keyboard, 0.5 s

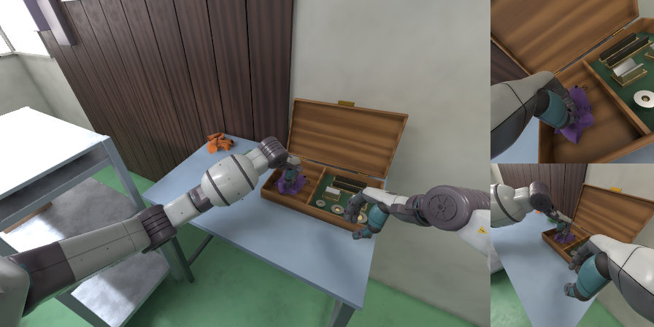R 260 542 393, -38 93 1, 3 0 100, 34, tips 21 31 153, 30 85 154, 6 85 154. L 139 668 709, 1 100 -1, -53 0 -85, 0, tips 20 -47 153, 29 -66 155, 6 -61 153. Base. Camera 1554, -5 61 79, 100 8 0

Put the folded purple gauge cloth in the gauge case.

L> d15 f1 w9
